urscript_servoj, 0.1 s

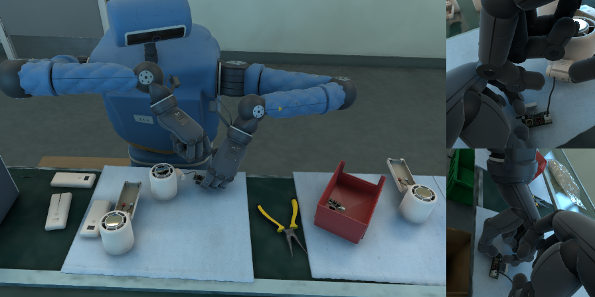R joints 143 6 -87 100 -94 63 -137, 542 148 821, 10 -1 -99, 52 85 4, 8, tips 17 30 107, 26 64 109, 6 44 75, -13 40 66. L joints 135 71 -93 136 83 -60 73, 555 189 753, -9 -41 -91, -99 11 5, 4, tips 18 -31 107, 25 -57 109, 6 -45 64, -14 -43 57. Torso joints 17. Camera 1196 236 1418, -76 -1 -65, -3 100 2
servoj([2.4989, 0.0970, -1.5200, 1.7494, -1.6327, 1.0920, -2.3969]) # right
rq_move(234) # right
set_thumb([0.017, 0.030, 0.107]) # right
set_index([0.026, 0.064, 0.109]) # right
set_middle([0.006, 0.044, 0.075]) # right
set_ring([-0.013, 0.040, 0.066]) # right
servoj([2.3599, 1.2372, -1.6193, 2.3683, 1.4445, -1.0491, 1.2699]) # left
rq_move(246) # left
set_thumb([0.018, -0.031, 0.107]) # left
set_index([0.025, -0.057, 0.109]) # left
set_middle([0.006, -0.045, 0.064]) # left
set_ring([-0.014, -0.043, 0.057]) # left
set_torso([0.017])

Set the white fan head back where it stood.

servoj([2.4702, 0.1887, -1.4747, 1.7954, -1.6489, 1.0221, -2.4497]) # right
rq_move(183) # right
set_thumb([0.017, 0.014, 0.110]) # right
set_index([0.027, 0.079, 0.111]) # right
servoj([2.3574, 1.2374, -1.6209, 2.3687, 1.4404, -1.0462, 1.2708]) # left
rq_move(255) # left
set_thumb([0.018, -0.036, 0.105]) # left
set_index([0.025, -0.051, 0.105]) # left
set_ring([-0.013, -0.043, 0.057]) # left
